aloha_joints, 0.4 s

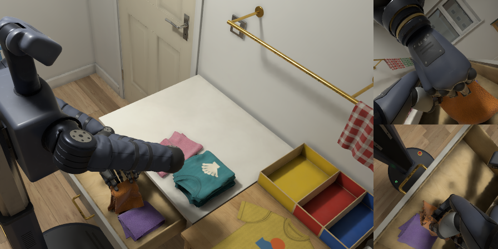R joints 63 18 -115 118 54 -85 21, 243 -93 803, 0 -72 -69, 0 69 -72, 5, tips 14 31 125, 20 52 125, 5 51 126, -13 48 122, -28 49 109. L joints 22 29 -71 93 -57 28 82, 324 -94 803, 0 -65 -76, 0 76 -65, 5, tips 18 -37 124, 24 -57 127, 2 -56 128, -13 -47 121, -27 -49 109. Torso joints 752. Base. Camera -204 -979 2095, 49 53 -69, 77 -64 6
[0.390, 0.501, -1.237, 1.620, -0.999, 0.481, 1.433, 0.05, 0.018, -0.037, 0.124, 0.024, -0.057, 0.127, 0.002, -0.056, 0.128, -0.013, -0.047, 0.121, -0.027, -0.049, 0.109, 1.104, 0.308, -2.012, 2.063, 0.940, -1.478, 0.363, 0.05, 0.014, 0.031, 0.125, 0.020, 0.052, 0.125, 0.005, 0.051, 0.126, -0.013, 0.048, 0.122, -0.028, 0.049, 0.109, 0.752, 0.000, 0.000, 0.000]

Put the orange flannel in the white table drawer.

[0.363, 0.554, -1.223, 1.632, -0.985, 0.502, 1.399, 0.00, 0.017, -0.056, 0.116, 0.020, -0.040, 0.121, 0.004, -0.044, 0.122, -0.013, -0.048, 0.121, -0.027, -0.049, 0.109, 1.064, 0.229, -2.006, 1.991, 0.934, -1.483, 0.378, 0.00, 0.017, 0.055, 0.117, 0.020, 0.040, 0.121, 0.004, 0.043, 0.122, -0.013, 0.047, 0.122, -0.028, 0.049, 0.109, 0.752, 0.000, 0.000, 0.000]
